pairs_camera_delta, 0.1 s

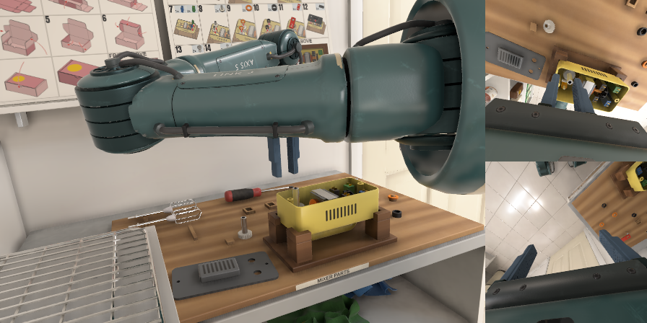R 482 -215 579, 8 97 25, -98 4 18, 110. L 78 13 610, 9 96 25, 91 -18 38, 24. Base. Camera 1213, -9 -97 -25

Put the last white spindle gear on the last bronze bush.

R: position x=-1 y=+0 z=+0 | L: position x=-43 y=+12 z=+26 rotation rx=-1.4 ry=-10.0 rz=-2.8 | base forward=+0 left=+0 turn_left=+0.0
